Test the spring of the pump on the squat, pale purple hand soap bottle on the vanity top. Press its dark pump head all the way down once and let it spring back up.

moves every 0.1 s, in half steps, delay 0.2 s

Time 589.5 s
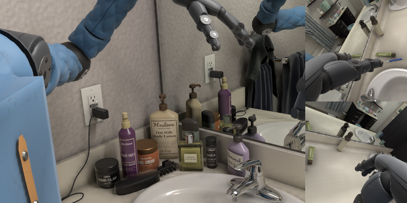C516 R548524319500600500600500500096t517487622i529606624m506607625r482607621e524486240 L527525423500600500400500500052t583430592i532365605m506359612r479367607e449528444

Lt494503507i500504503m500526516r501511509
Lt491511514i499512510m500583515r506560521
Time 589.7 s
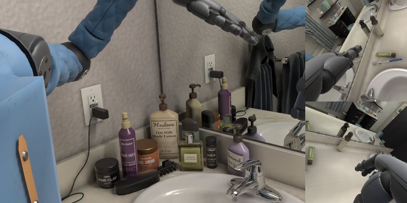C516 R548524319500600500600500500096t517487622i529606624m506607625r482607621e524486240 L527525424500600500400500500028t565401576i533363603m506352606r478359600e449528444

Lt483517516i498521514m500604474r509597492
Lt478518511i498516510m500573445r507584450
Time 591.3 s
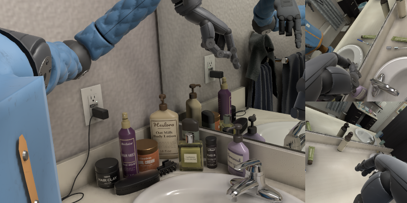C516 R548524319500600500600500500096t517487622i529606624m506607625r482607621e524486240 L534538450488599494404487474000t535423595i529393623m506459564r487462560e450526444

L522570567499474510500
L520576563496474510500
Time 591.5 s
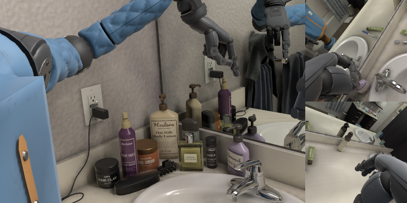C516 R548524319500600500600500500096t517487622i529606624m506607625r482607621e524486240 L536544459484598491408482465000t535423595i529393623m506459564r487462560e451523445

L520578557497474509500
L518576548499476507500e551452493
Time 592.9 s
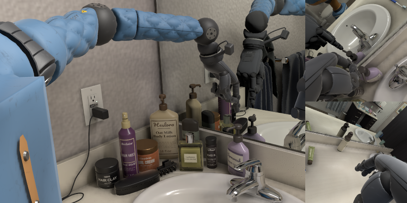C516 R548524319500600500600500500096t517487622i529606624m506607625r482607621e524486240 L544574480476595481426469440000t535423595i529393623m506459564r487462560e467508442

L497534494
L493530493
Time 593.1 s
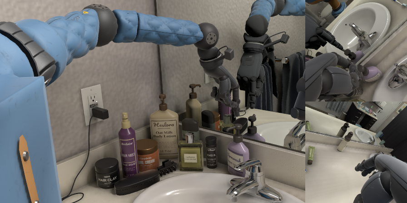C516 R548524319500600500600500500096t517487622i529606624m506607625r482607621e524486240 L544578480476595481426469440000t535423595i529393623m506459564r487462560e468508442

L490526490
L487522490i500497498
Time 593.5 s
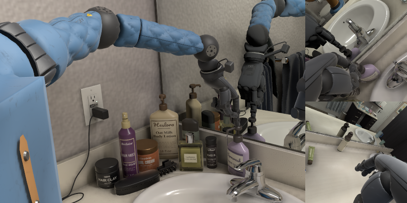C516 R548524319500600500600500500096t517487622i529606624m506607625r482607621e524486240 L544585479476595481426470440000t535423595i529393623m506459564r487462560e468510442

L483530486i500498497
L481530485i500499497
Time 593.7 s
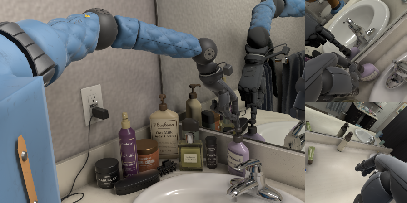C516 R548523319500600500600500500096t517487622i529606624m506607625r482607621e524486240 L543586478478596481426471439000t535423595i529391622m506459564r487462560e467511442

L476532485i500503499
L477530486i499507501
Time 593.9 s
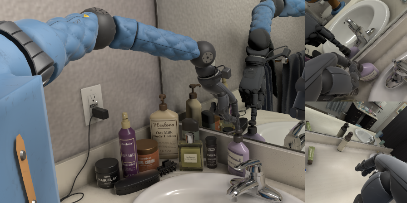C516 R548523318500600500600500500096t517487622i529606624m506607625r482607621e524486240 L543588478480596483426473439000t535423595i530386620m506459564r487462560e466510443

Li499511503
L481526491i499512504
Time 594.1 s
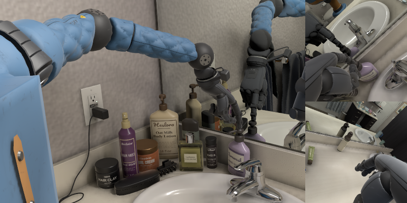C516 R548523318500600500600500500096t517487622i529606624m506607625r482607621e524486240 L542589477482597484425476438000t535423595i531381615m506459564r487462560e465511443

Li499512505
Li499512506
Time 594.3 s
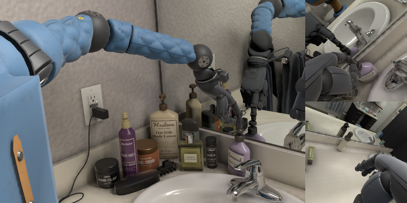C516 R548523318500600500600500500096t517487622i529606624m506607625r482607621e524486240 L543589477483597484425477438000t535423595i531381614m506459564r487462560e464512443

L479522491i499513507
L486514498i498514507
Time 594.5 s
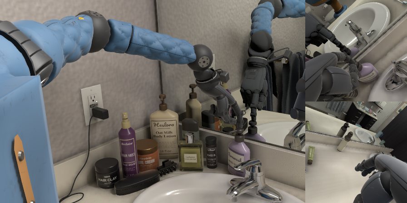C516 R548524318500600500600500500096t517487622i529606624m506607625r482607621e524486240 L543589477483597484425477438000t535423595i530382614m506459564r487462560e464512443

L496502504i498514507
L503490506i499512505
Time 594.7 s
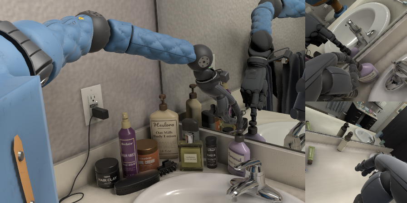C516 R548524318500600500600500500096t517487622i529606624m506607625r482607621e524486240 L543589477483597484425477438000t535423595i530383615m506459564r487462560e464512443

L506478506i499506503
L502464504i500504502
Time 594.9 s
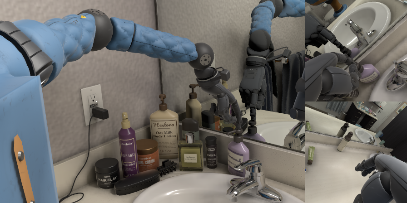C516 R548524319500600500600500500096t517487622i529606624m506607625r482607621e524486240 L544588478482597483425475438000t535423595i530390620m506459564r487462560e466511443

R496496496 L497448500i500501501
L490426493i500498500
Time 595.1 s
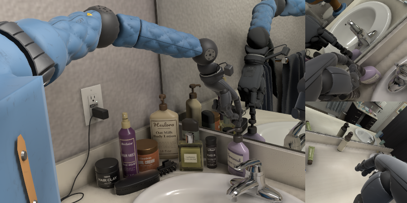C516 R548524319500600500600500500096t517487622i529606624m506607625r482607621e524486240 L545586480479596482426473439000t535423595i529397622m506459564r487462560e469509442

L480410484i501494498
L460412467497500503500i501493498e444522516
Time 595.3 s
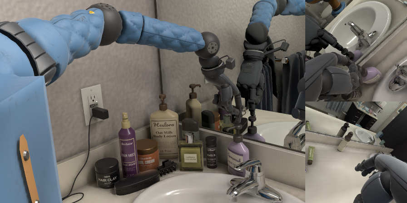C516 R548524319500600500600500500096t517487622i529606624m506607625r482607621e524486240 L546581480477596481426470439000t535423595i529398623m506459564r487462560e470508441

L444424455
L438442449i500498499
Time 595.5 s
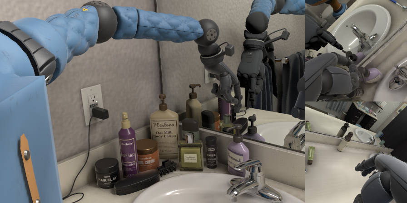C516 R548523319500600500600500500096t517487622i529606624m506607625r482607621e524486240 L544572479477595481426470440000t535423595i529395622m506459564r487462560e466506442

L441458449500502500500
L451474459
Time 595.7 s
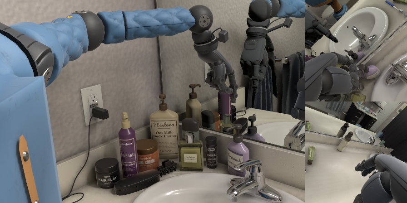C516 R548523318500600500600500500096t517487622i529606624m506607625r482607621e524486240 L538564475476595480426469440000t535423595i529391621m506459564r487462560e457513444

L464484471
L480490484
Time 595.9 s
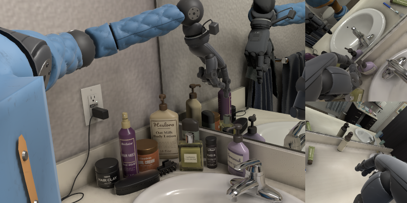C516 R548523319500600500600500500096t517487622i529606624m506607625r482607621e524486240 L532559469477595481426470440000t535423595i529390621m506459564r487462560e452524445

L490496493
hold
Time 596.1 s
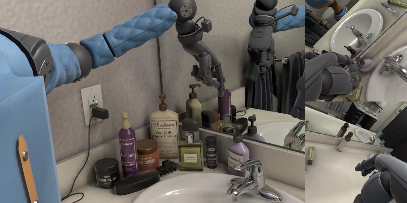C516 R548523319500600500600500500096t517487622i529606624m506607625r482607621e524486240 L529557467477595481426470440000t535423595i529390621m506459564r487462560e450529444

hold
L497498497500498500500
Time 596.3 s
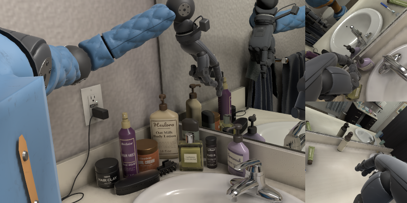C516 R548523319500600500600500500096t517487622i529606624m506607625r482607621e524486240 L528557466476595481426469440000t535423595i529390621m506459564r487462560e449530444

hold
hold
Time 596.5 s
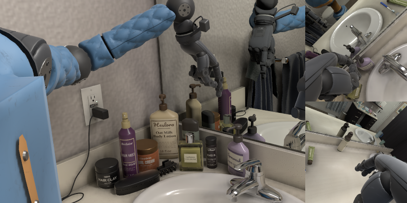C516 R548523319500600500600500500096t517487622i529606624m506607625r482607621e524486240 L528557466476595480426469440000t535423595i529390621m506459564r487462560e449530444

hold
L497496497
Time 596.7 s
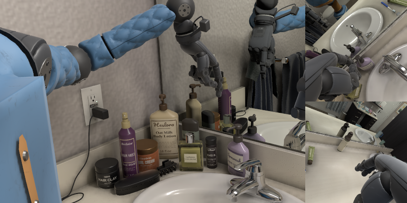C516 R548523319500600500600500500096t517487622i529606624m506607625r482607621e524486240 L528557466476595480427469440000t535423595i529390621m506459564r487462560e449530444

hold
hold
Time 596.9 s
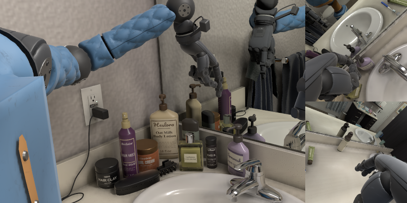C516 R548523319500600500600500500096t517487622i529606624m506607625r482607621e524486240 L528557466476595480427469440000t535423595i529390621m506459564r487462560e449530444

hold
hold
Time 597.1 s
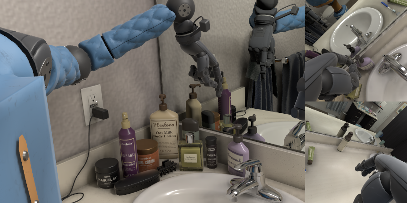C516 R548523319500600500600500500096t517487622i529606624m506607625r482607621e524486240 L528557466476595480427469440000t535423595i529390621m506459564r487462560e449530444

hold
hold
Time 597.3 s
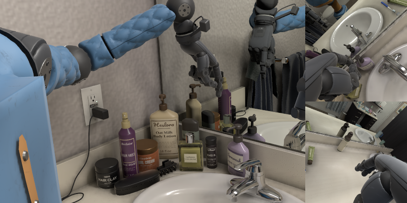C516 R548523319500600500600500500096t517487622i529606624m506607625r482607621e524486240 L528557466476595480427469440000t535423595i529390621m506459564r487462560e449530444

hold
hold
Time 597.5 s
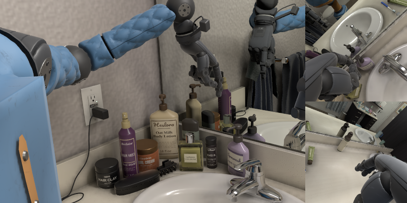C516 R548523319500600500600500500096t517487622i529606624m506607625r482607621e524486240 L528557466476595480427469440000t535423595i529390621m506459564r487462560e449530444

hold
hold
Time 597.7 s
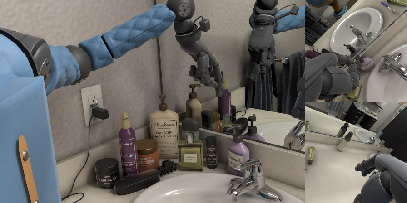C516 R548523319500600500600500500096t517487622i529606624m506607625r482607621e524486240 L528557466476595480427469440000t535423595i529390621m506459564r487462560e449530444

done
